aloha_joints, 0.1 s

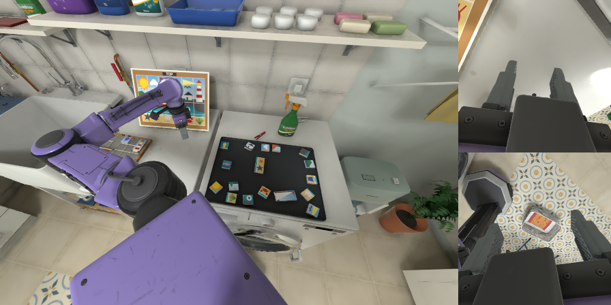R joints 151 -6 -92 82 77 -130 -38, 257 -561 464, 0 0 -100, 0 -100 0, 94. L joints 99 122 82 114 -59 -112 10, 270 585 89, -1 1 -100, -32 -95 -1, 48. Torso joints 750. Base. Head 50 52. Camera 98 57 609, 39 47 -79, 77 -64 0
[1.721, 2.127, 1.432, 1.984, -1.025, -1.949, 0.173, 0.51, 2.629, -0.108, -1.603, 1.428, 1.344, -2.266, -0.656, 1.00, 0.750, 0.000, 0.000, 0.000, 0.877, 0.915]

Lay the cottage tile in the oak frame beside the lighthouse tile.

[1.661, 1.901, 1.441, 2.025, -1.024, -1.875, 0.584, 0.51, 2.628, -0.108, -1.602, 1.428, 1.344, -2.267, -0.655, 1.00, 0.751, 0.000, 0.000, 0.000, 0.875, 0.915]
